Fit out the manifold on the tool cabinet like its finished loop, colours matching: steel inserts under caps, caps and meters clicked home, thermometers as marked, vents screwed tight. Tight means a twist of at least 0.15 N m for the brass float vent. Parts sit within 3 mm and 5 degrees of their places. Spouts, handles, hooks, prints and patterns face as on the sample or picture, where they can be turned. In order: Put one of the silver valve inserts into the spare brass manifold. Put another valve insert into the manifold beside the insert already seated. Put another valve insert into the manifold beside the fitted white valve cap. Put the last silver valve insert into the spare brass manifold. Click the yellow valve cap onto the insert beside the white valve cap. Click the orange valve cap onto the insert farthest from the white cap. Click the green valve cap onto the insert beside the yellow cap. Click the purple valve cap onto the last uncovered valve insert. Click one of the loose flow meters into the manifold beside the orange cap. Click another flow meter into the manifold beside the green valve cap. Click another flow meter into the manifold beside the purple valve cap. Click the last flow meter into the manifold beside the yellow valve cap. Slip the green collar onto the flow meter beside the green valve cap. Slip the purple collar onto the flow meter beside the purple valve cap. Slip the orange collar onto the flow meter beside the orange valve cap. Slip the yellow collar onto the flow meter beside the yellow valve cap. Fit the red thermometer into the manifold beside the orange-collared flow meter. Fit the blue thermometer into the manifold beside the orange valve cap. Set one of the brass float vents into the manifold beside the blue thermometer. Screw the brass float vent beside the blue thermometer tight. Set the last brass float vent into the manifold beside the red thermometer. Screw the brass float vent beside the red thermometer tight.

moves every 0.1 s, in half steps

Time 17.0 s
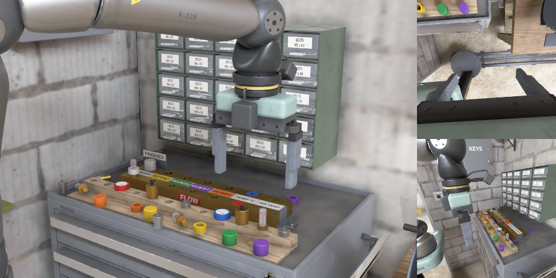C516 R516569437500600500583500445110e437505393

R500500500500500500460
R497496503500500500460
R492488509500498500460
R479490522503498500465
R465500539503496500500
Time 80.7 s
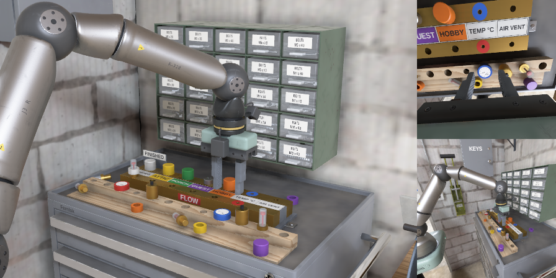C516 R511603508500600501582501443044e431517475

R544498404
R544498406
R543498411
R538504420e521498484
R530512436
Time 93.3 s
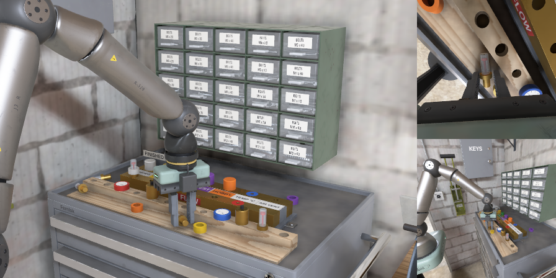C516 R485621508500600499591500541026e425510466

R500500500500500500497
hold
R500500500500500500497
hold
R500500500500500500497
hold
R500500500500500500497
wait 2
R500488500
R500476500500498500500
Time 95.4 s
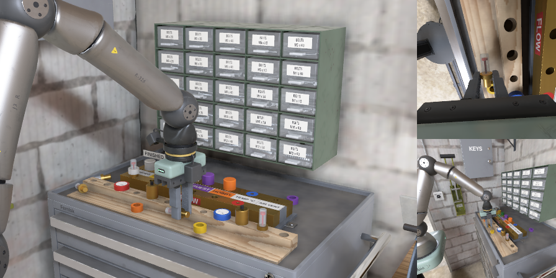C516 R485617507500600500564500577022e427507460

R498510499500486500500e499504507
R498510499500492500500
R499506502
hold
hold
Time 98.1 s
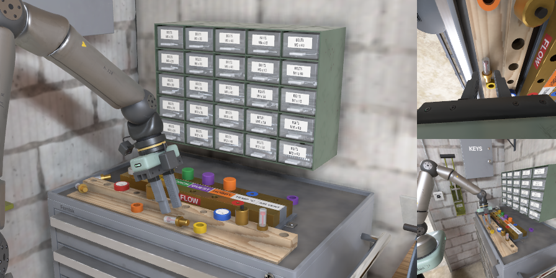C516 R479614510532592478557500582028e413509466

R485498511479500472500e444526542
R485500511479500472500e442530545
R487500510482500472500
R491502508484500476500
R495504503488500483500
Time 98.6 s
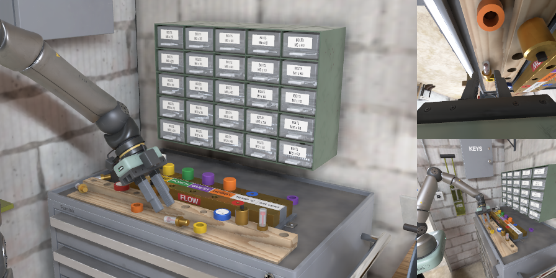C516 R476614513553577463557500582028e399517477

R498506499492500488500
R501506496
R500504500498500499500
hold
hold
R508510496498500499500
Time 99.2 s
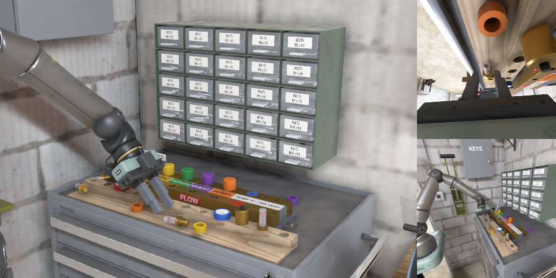C516 R476615513556573461557500582028e396519479

R516518490497498497500
R519522487
R517520488
R514516493
R509510495
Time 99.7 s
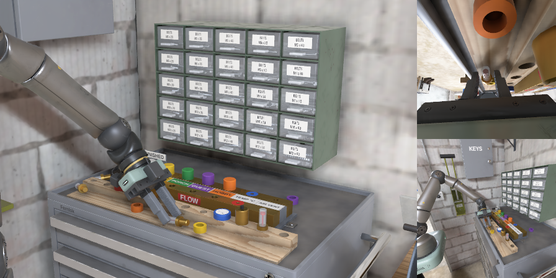C516 R480620510557572461557501583028e398522482

R504506495
R501502498
hold
R500500500500500500493
hold
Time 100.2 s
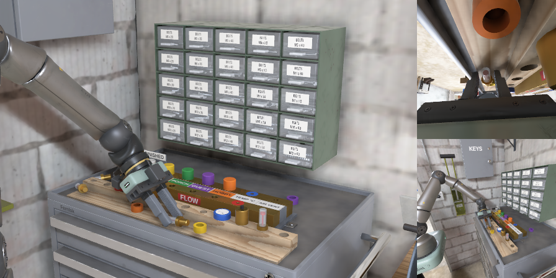C516 R481621510557572461556501583021e398522483

hold
R500500500500500500493
hold
R500500500500500500494
hold
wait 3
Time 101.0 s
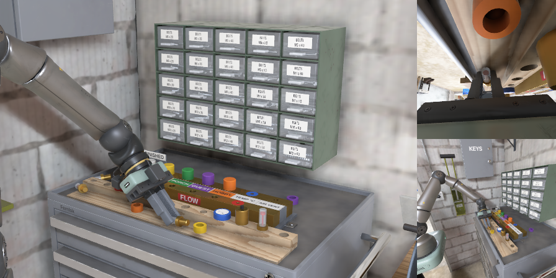C516 R481621510557572461556501583013e398522483

R502488501503500500500
R503478503506502499500
R505476504514504502500
R508480509520506504500
R509484508522506502500
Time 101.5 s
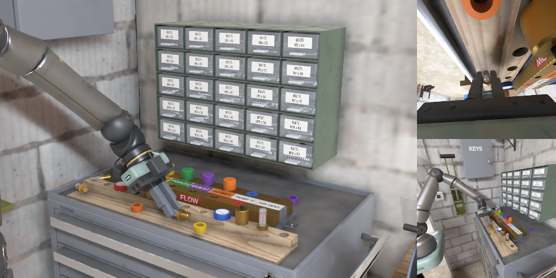C516 R482616511555577466559493581013e400517478

R509490508519506503500
R508492506519506503500
R509492508519506503500
R508492506519506503500
R506492508520506504500
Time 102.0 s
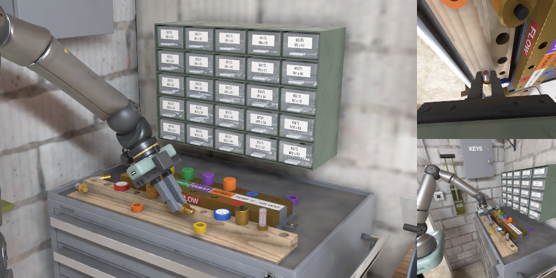C516 R484614513551583478564480575013e403513472

R508494506520506504500
R508494506517506504500
R509494508517506504500
R509492508519506505500
R508492506519506505500
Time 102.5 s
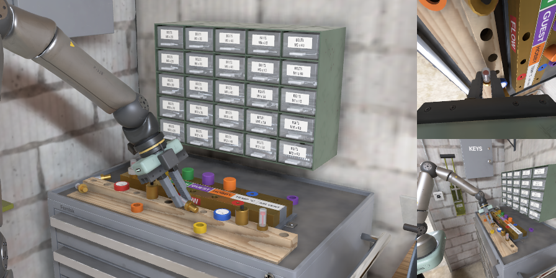C516 R487612515547588490569470566013e407509467

R508494506519506505500
R508494506519506505500
R509494508519506505500
R506492508519506505500
R508492506519508505500
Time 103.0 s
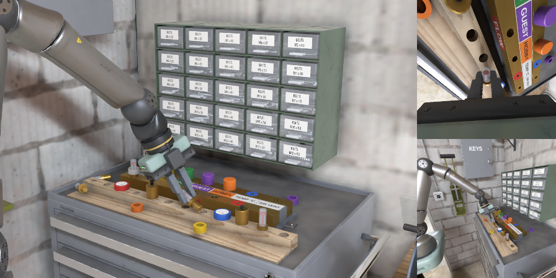C516 R489611517542591504574463556013e411506461

R509492508518508507500
R509494508518506507500
R509494508518506507500
R508492506518508507500
R508494506518506507500
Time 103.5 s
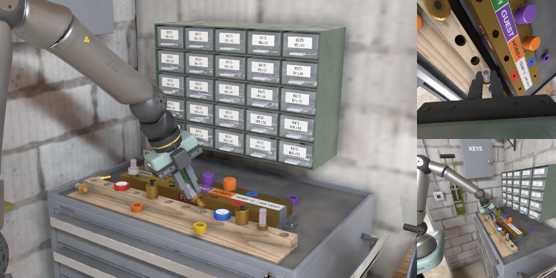C516 R491609519537591517580460544013e416504456

R506494505518506507500
R505496504
R502498501503502503500
hold
hold
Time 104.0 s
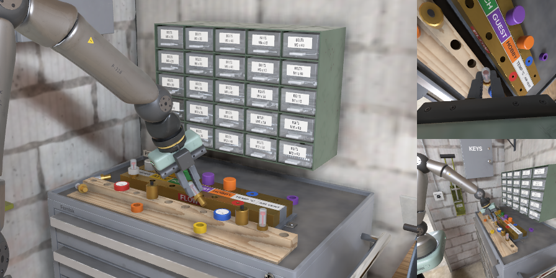C516 R492608519534591523583459538013e418503454

R505498504507502504500
R506494508515506507500
R508492506518506507500
R508494506516506508500
R509494508518506510500
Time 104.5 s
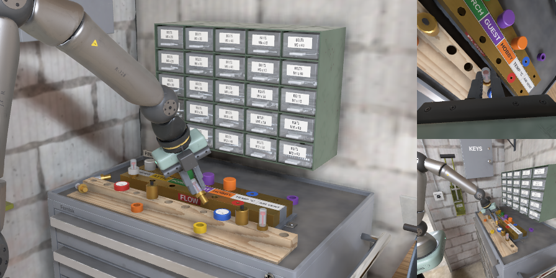C516 R494607521530590532587460529013e422503451

R509492508518506510500
R508492506518506510500
R508494506518508510500
R508494506515508510500
R508492506515506510500
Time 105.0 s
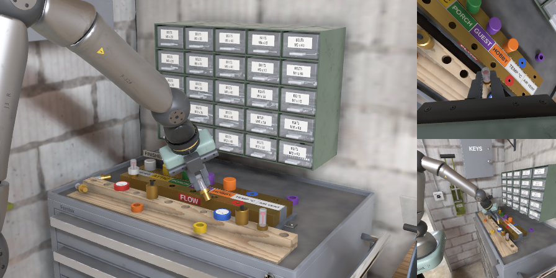C516 R496605523525586544592464518013e427502447

R508494506517504511500
R508494506517506511500
R509494508517506511500
R506494508517506511500
R508492506517506511500
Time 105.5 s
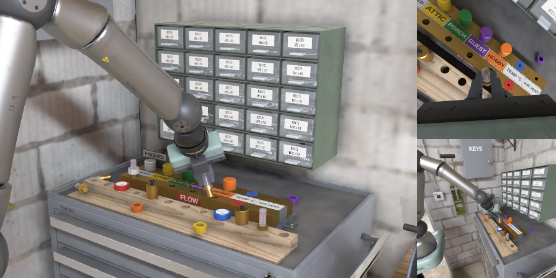C516 R498603525519580557596473507013e431502445

R508492506517506511500
R509494508517504511500e510504503
R509494508517504511500
R506494508515506513500
R508494506514506512500
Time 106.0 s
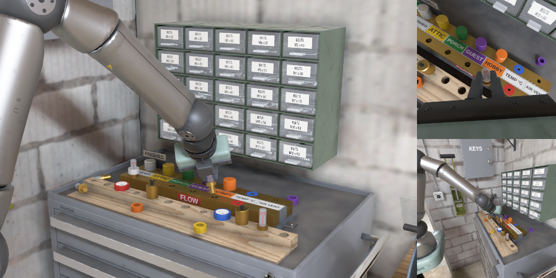C516 R500601527513572568599484498013e435504445

R508496506514504512500
R508496506515504513500
R509502508517504514500
R509508508518504515500
R508514506514504512500
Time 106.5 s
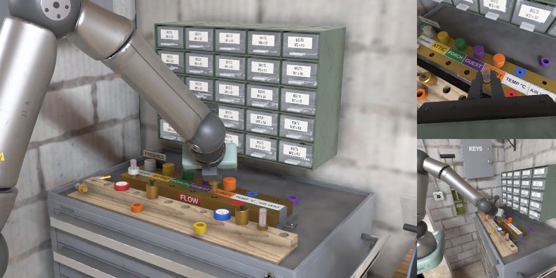C516 R503602529508563578600497492013e440506446

R503518503508502506500
R500512500
hold
R500500500
hold
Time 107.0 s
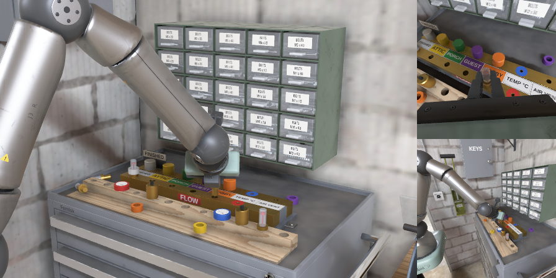C516 R503604529507560580600500491013e443507448

hold
hold
R498506499
R498512499
R500516500
R500516500
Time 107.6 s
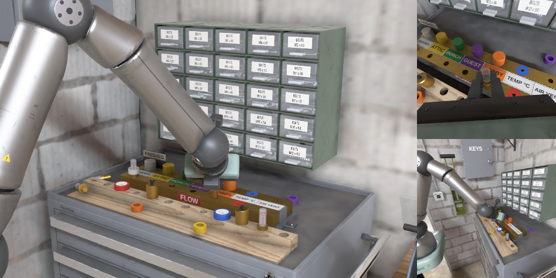C516 R503605529507560580600500492013e444508448

R498526499
R500528497
R500524497
R500524497
R500530497
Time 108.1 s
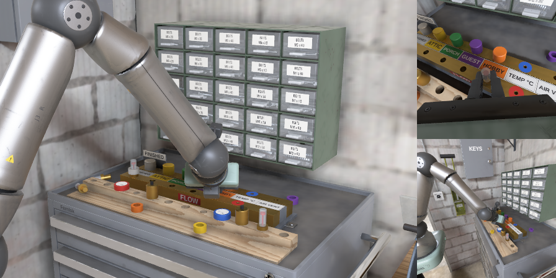C516 R503610530507558581600499492013e447509450

R500538497
R500542497
R500544497490500502504
hold
hold
